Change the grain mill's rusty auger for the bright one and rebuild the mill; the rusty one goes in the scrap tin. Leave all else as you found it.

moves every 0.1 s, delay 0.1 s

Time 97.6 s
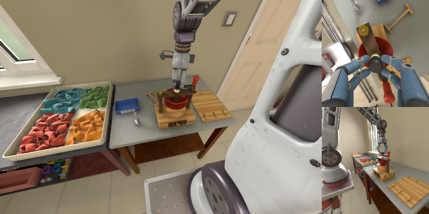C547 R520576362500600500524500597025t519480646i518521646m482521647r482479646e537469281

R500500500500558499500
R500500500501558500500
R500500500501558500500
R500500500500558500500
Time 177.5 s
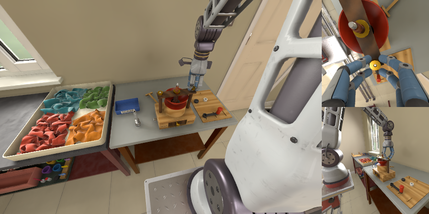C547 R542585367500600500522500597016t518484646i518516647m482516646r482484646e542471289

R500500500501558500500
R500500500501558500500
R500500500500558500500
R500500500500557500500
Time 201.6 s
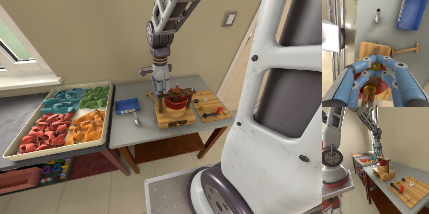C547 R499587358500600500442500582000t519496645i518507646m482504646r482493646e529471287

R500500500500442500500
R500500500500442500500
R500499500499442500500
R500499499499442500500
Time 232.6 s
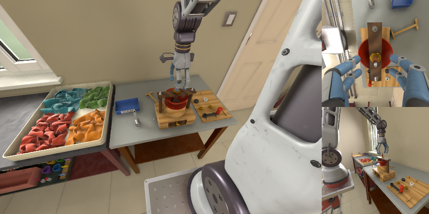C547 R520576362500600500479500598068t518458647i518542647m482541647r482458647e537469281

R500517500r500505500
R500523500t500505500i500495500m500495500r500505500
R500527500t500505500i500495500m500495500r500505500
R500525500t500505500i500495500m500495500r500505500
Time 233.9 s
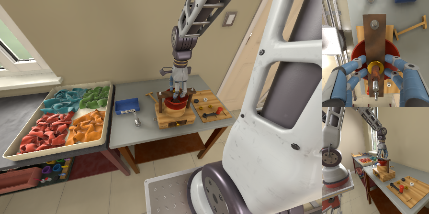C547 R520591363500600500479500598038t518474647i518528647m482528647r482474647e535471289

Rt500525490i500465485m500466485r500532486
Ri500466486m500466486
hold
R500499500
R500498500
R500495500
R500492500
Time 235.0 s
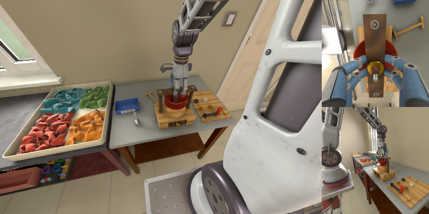C547 R520586362500600500479500598036t518475646i518527646m482526646r482475646e536470286

R500477500
R500477501
R499478501500501500500
R499479502500502500500
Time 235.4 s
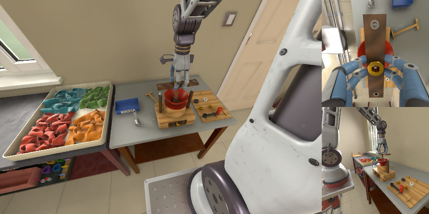C547 R520577362500600500479500598036t518475646i518527646m482526646r482475646e537469281

R497481503500504500500
R495484506500506500500
R491487510500508500500
R488491515500510500500
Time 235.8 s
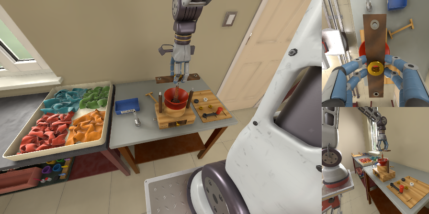C547 R519569364500600501485499599036t518475646i518527646m482526646r482475646e537469279

R483496521500511500500
R478501527500513500500
R473507532500514500500
R471512535500515500500
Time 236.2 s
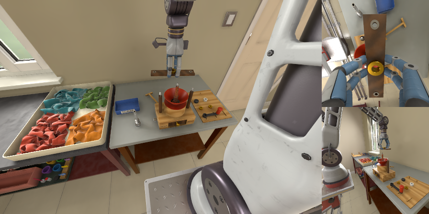C547 R511567374500600500503500600036t518475646i518527646m482526646r482475646e532472290

R469518536500516500500
R469523537500516500500
R470529535501517500500
R473534532501518500500
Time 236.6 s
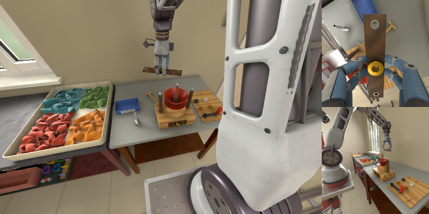C547 R500573387500600499523501597036t518475646i518527646m482526646r482475646e526478303

R476540527501518500500
R480545524501518501500
R484549520501518501500
R487551516500517500500
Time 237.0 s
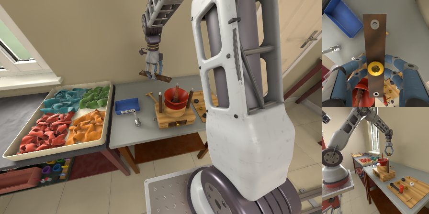C547 R490590399500600500548500588036t518475646i518527646m482526646r482475646e519489319

R489551511500516500500
R492549508501516500500
R495545505501515500500
R497542504501513500500
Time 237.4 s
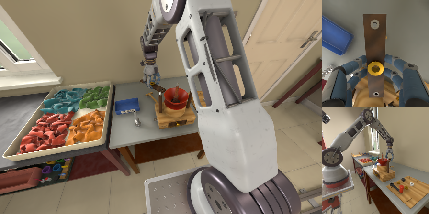C547 R485611405500600500568500574036t518475646i518527646m482526646r482475646e513501329

R498535502500510501500
R499530501500508501500
R500523501500507500500
R500519501500506500500
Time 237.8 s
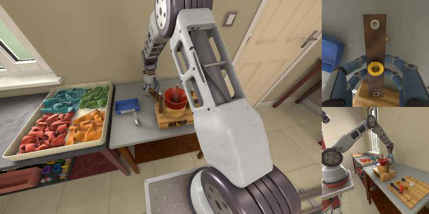C547 R484627406500600500579500562036t518475646i518527646m482526646r482475646e511509335

R500513500501504500500
R500509500501502500500
R500505500500501500500
R500503500500501500500
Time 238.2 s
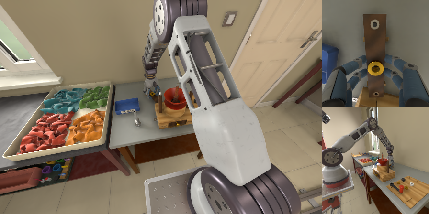C547 R483633406500600500582500557036t518475646i518527646m482526646r482475646e510512338

hold
hold
hold
R500501500
R500503500
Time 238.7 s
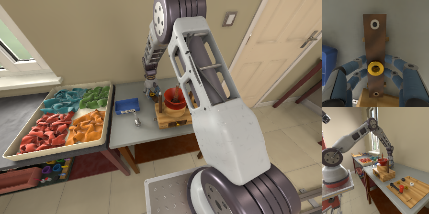C547 R484634406500600500583500556036t518475646i518527646m482526646r482475646e510512338

R500505500
R500506500
R500507500
R500507500
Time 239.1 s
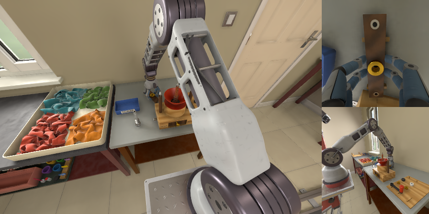C547 R484636406500600500583500556036t518475646i518527646m482526646r482475646e510513339

R500505500
R500504500
hold
hold
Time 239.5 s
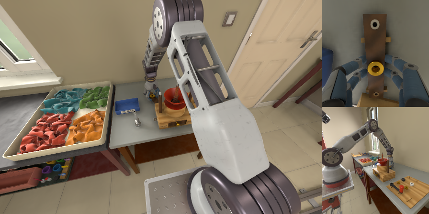C547 R483638407500600500583500556038t518474647i518528647m482527647r482474646e509515339

Rt500518494i500473490m500474491r500524491
Rt500506499i500491498m500491498r500509498
R500501500t500499500i500500501m500500501r500500501
Ri500501500m500501500r500499500
hold
Rt500500499i500500499m500500499r500500499
Rt500498500i500502500m500502500r500498500
Rt500494500i500505500m500505500r500495500
Rt500494500i500505500m500505500r500494500
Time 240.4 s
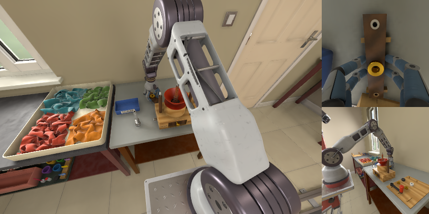C547 R483638407500600500583500556042t518472646i518530647m482530647r482472646e509515339

Rt500496500i500503500m500503500r500496500
R500499500t500502500i500497500m500498500r500502500
R500496500t500504500i500495500m500495500r500504500
R500491500t500505500i500495500r500504500
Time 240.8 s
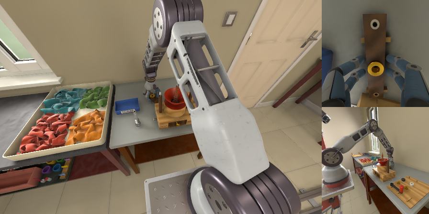C547 R483638406500600500583500556048t518468646i518532647m482532647r482468646e509515339

R500484500t500504500i500495500m500495500r500504500
R501478499500501500500t500506499i500491498m500492498r500508498
R503469496500502500500t500501500i500499500m500499500r500501500
R506462493500503500500t500503499i500496499m500496499r500504499
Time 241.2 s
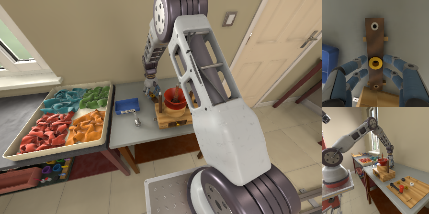C547 R484631406500600500583500555034t518474646i518524646m482525646r482475645e510511337

R510457488500504500500t500499501i500502501m500502501r500498501
R513456483499505500500r500499501
R516454479499505500500
R519456476500505500500
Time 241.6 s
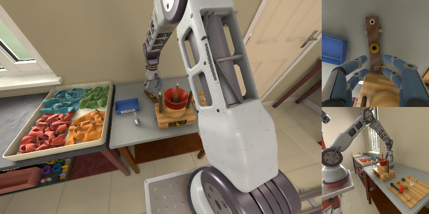C547 R489610399500600500587500549036t518474647i518525647m482526647r482474646e516496325

R521457474500505500500i500501500
R522458473499505499500
R523459472499505499500
R523460470500505500500
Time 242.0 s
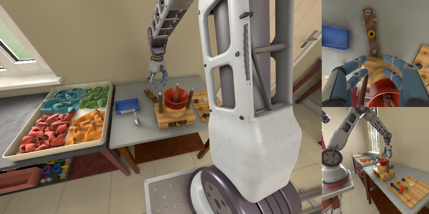C547 R497595389500600500590500544037t518474647i518526647m482526647r482474647e522486314

R524462470500505500500
R525463469499505500500
R526464469499506500500
R526466467499506499500
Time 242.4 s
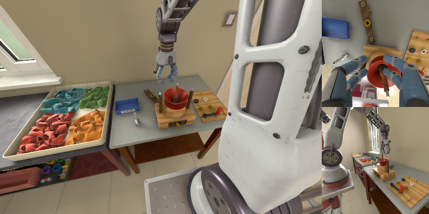C547 R507579376500600500593500537037t518474647i518526647m482526647r482474647e530475297

R525472468499506499500
R523479470499506500500
R520490475500506500500
R516500481500505500500
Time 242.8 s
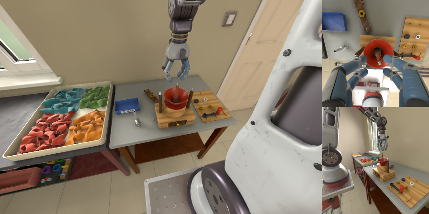C547 R518568363500600500596500528037t518474647i518526647m482526647r482474647e536469280

R510508488499504499500
R506511493499503499500
R502509496
R501505498
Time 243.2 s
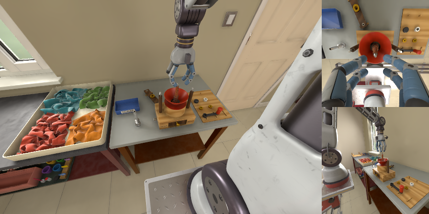C547 R522571358500600500597500523037t518474647i518526647m482526647r482474647e538468275

hold
hold
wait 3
R500503500t500504500i500496500m500497500r500503500
R500506500t500506500i500495500m500495500r500505500
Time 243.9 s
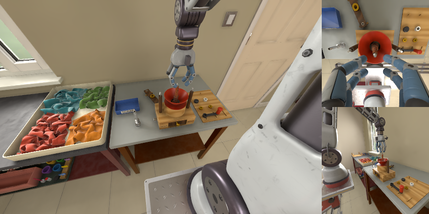C547 R521572358500600500597500523037t518474647i518526647m482526647r482474647e538468275

R500510500i500495500r500505500
R499514501501499501500t500506500i500495500m500495500r500505500
R499517501t500506500i500495500m500495500r500505500
R500517500500499500500t500506500i500495500m500495500r500505500
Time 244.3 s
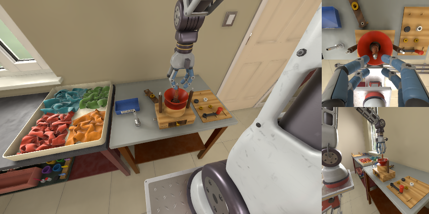C547 R521576358500600500597500524025t518480647i518521647m482521647r482479647e538468277

R500512499t500506500i500495500m500495500r500505500
R500507500t500506500i500495500m500495500r500505500
Rt500506500i500495500m500495500r500505500
R500502500t500501500i500499500m500495500r500505500
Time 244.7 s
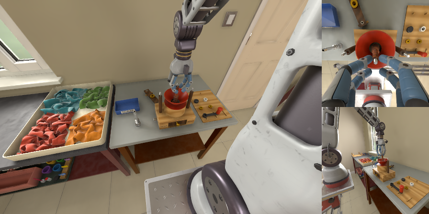C547 R521581358500600500597500525011t518488647i518515647m482515647r482485647e537469280

Rm500495500r500505500
Rm500495500r500505500
Rm500495500r500505500
Rm500495500r500505500
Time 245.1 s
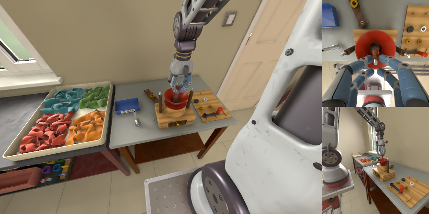C547 R521582358500600500597500525012t518488647i518515647m482509647r482491647e537469280

Rt500505498i500494498m500496498r500504498
Rt500511495i500486494m500489494r500511494
Rt500516493i500478490m500481489r500519489
Rt500517492i500476489m500480489r500520489
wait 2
R500499500
R500497500
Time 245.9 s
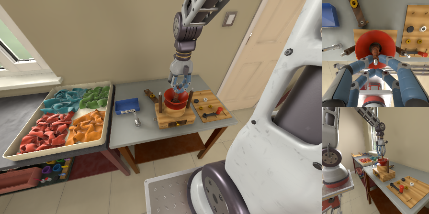C547 R521582358500600500597500525008t518490647i518514646m482505645r482495645e537469280

R500492500
R501486500
R500480500
R500474501
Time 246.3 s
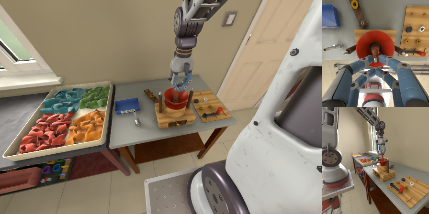C547 R521578358500600500597500525008t518490647i518513646m482505645r482495645e537468279

R500470500
R500468500
R500466500
R500465501
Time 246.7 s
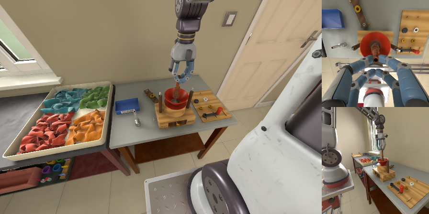C547 R521565358500600500597500525008t518490647i518513646m482505645r482495645e538467273

R500464501
R500465501
R500466501
R500468500
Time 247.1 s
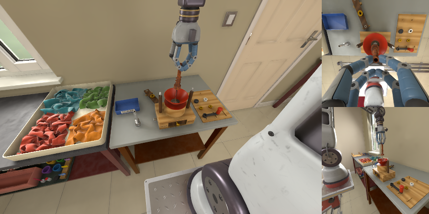C547 R521551358500600500597500525008t518490647i518513646m482505645r482495645e539467269

R500471500
R499476501
R497484501
R494492502
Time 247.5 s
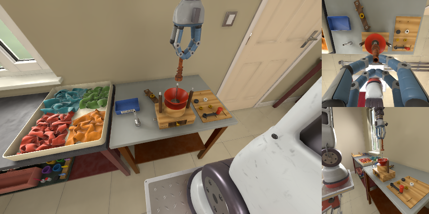C547 R521539358500600500597500525008t518490647i518513646m482505645r482495645e540466267

R489500503
R484507504
R477515505
R471521507
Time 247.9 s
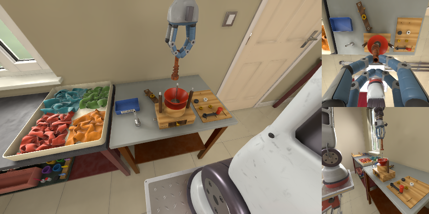C547 R514541360500600500597500525008t518490647i518513646m482505645r482495645e538467270

R464526509
R461529509
R458532510
R457533510
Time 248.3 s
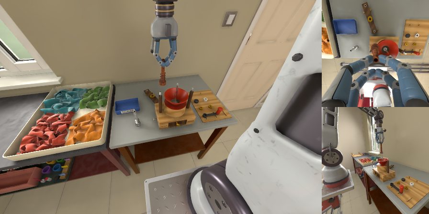C547 R499553364500600500597500525008t518490647i518513646m482505645r482495645e532469279

R456533510
R456533510
R457534511
R457533511
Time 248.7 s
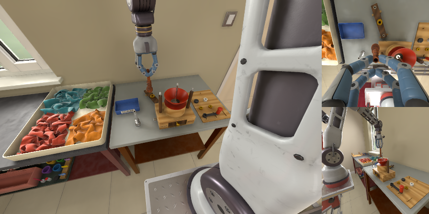C547 R482566368501600500597500525008t518490647i518513646m482505645r482495645e525472288

R457533510
R456533510
R457533510
R459532510
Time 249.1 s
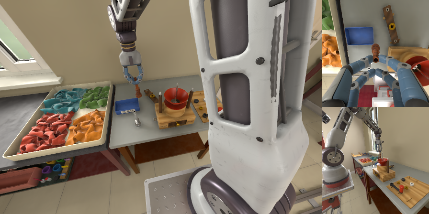C547 R462582373501600499597500525008t518490647i518513646m482505645r482495645e510482302

R463530509
R466526508
R472521507
R477517505
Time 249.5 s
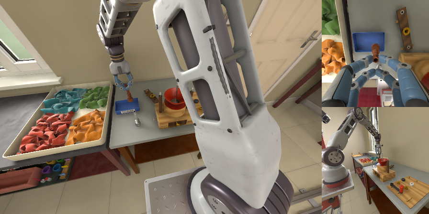C547 R447593376501600499597500525008t518490647i518513646m482505645r482495645e500491310

R484512504
R488509503
R493505502
R496503501
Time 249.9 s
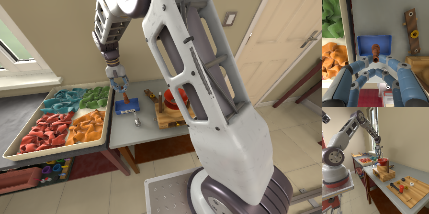C547 R442598378500600500597500525008t518490647i518514647m482505645r482495645e496495312

hold
hold
hold
R500500500
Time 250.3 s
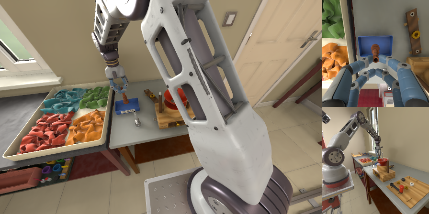C547 R442598378500600500597500525008t518490647i518514646m482505645r482495645e495495312

R500502500
R500507500
R501511500
R501516500
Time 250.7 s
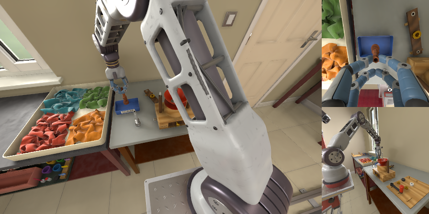C547 R442600378500600500597500525008t518490647i518514646m482505645r482495645e495495313

R501518499
R500518500
R500515500
R500513500
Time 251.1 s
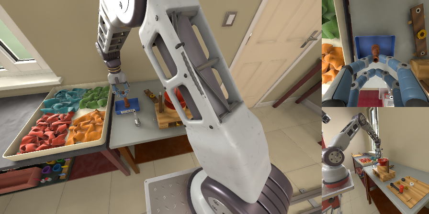C547 R442607378500600500597500525008t518490647i518514646m482505645r482495645e494498315

R500509499
R500506500
R500505500
R500504500
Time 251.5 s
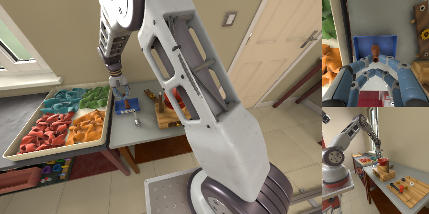C547 R442611378500600500597500525008t518490647i518514646m482505645r482495645e493499316

R500502500
hold
R501502500
hold
hold
Rt500512495i500482492m500485493r500515493
R500501500t500504499i500494498m500495498r500505498
Rt500499500i500501500m500501500r500499500
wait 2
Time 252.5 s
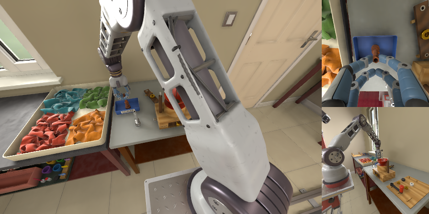C547 R442611378500600500597500525011t518488647i518515647m482507646r482493646e492500316

Rt500499500i500501500m500501500r500499500
Rt500497500i500502500m500502500r500498500
Rt500493499i500507499m500509500r500491500
Ri500506500m500510501r500490501
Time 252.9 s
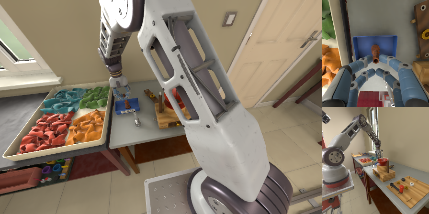C547 R442612378500600500597500525014t518487647i518516647m482508646r482492646e492500316

Rt500496500i500503500m500509501
R500499500t500499500
R500495500t500497500i500502500m500506500r500494500
R500491500t500494500i500506500m500508500r500492500
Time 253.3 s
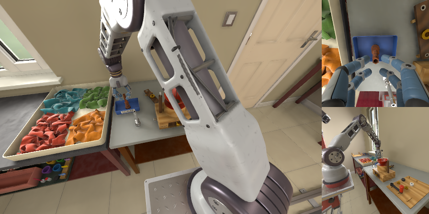C547 R442611378500600500597500525024t518481646i518521647m482518647r482482647e493500316

R500485499t500491500i500508500m500509500r500490500
R501481498i500506500m500507500
R505481492500501500500i500503500
R511484483
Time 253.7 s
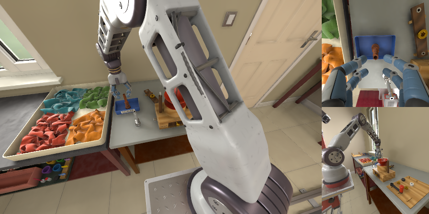C547 R442605377500600500597500525040t518472646i518528647m482527647r482473647e495496313

R518488472500501500500
R524493463500501500500
R528498456500502500500
R529500454
